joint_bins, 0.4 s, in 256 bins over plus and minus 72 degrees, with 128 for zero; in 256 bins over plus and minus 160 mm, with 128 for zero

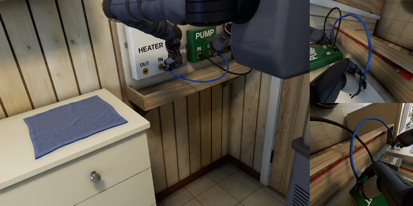R joints 51 37 -51 75 67 -55 -98, 690 -239 104, 73 -19 -66, -15 89 -42, 7, tips 16 31 124, 16 61 125, 7 45 63, -11 42 56, -22 42 51. L joints 90 24 -118 90 46 -41 -10, 637 87 104, 64 41 -65, -14 90 42, 7, tips 15 -33 124, 15 -64 125, 7 -45 62, -10 -43 56, -22 -42 51. Torso joints 759. Base. Camera -405 546 482, 84 -31 -44, -39 -92 -10

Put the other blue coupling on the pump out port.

133 125 128 122 131 120 127 0 128 128 128 128 128 128 128 128 128 128 128 128 128 128 128 134 126 124 122 151 134 113 0 128 128 128 128 128 128 128 128 128 128 128 128 128 128 128 127 128 128 128
